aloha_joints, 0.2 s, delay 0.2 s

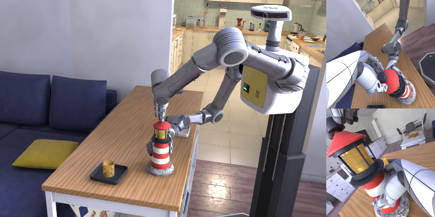R joints 7 18 -21 101 -145 33 -124, 575 -4 99, 22 85 -47, 97 -25 0, 73, tips 11 4 134, 25 92 136, 7 95 136, -11 94 131. L joints 110 41 -128 93 -5 36 86, 574 0 280, -1 2 -100, 23 97 1, 41, tips 14 -22 134, 25 -79 135, 6 -79 135, -11 -80 131. Torso joints 850. Base. Camera 935 1278 829, -25 -90 -36, -97 26 4
[1.913, 0.717, -2.234, 1.616, -0.084, 0.635, 1.492, 0.39, 0.014, -0.022, 0.134, 0.025, -0.079, 0.135, 0.006, -0.079, 0.135, -0.011, -0.080, 0.131, 0.118, 0.321, -0.370, 1.768, -2.531, 0.581, -2.166, 0.70, 0.011, 0.004, 0.134, 0.025, 0.092, 0.136, 0.007, 0.095, 0.136, -0.011, 0.094, 0.131, 0.850, 0.000, 0.000, 0.000]

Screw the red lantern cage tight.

[2.083, 0.731, -2.391, 2.003, 0.146, -0.149, 2.027, 0.39, 0.014, -0.023, 0.134, 0.025, -0.079, 0.135, 0.006, -0.079, 0.135, -0.011, -0.080, 0.131, 0.118, 0.319, -0.370, 1.767, -2.533, 0.581, -2.166, 0.56, 0.010, 0.024, 0.134, 0.025, 0.082, 0.134, 0.007, 0.089, 0.135, -0.011, 0.091, 0.131, 0.850, 0.000, 0.000, 0.001]
